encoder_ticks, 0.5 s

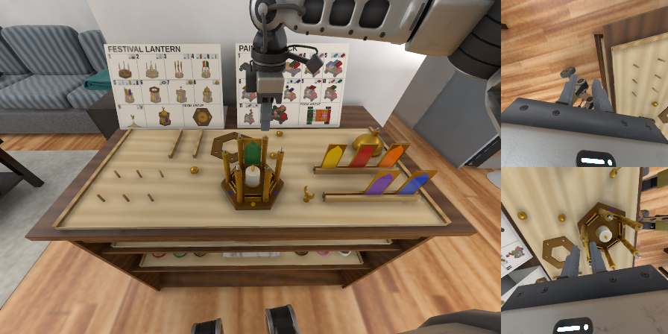R joints 109 26 -100 83 -73 90 -26, 491 -107 189, 0 1 -100, -99 15 0, 20. L joints 111 96 -90 119 -81 110 -101, 292 426 194, 0 0 -100, 81 -58 0, 30. Torso joints 354. Base. Head -9 46. Camera 119 -12 428, 69 -11 -72, -16 -99 0
3283,2344,906,2992,1218,3070,1752,20,3313,3144,1028,3407,1125,3294,899,30,354,0,0,2048,1945,2570

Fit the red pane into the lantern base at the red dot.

3289,2568,884,3110,1178,3079,1648,20,3313,3144,1028,3407,1125,3295,900,30,354,0,0,2048,1945,2570
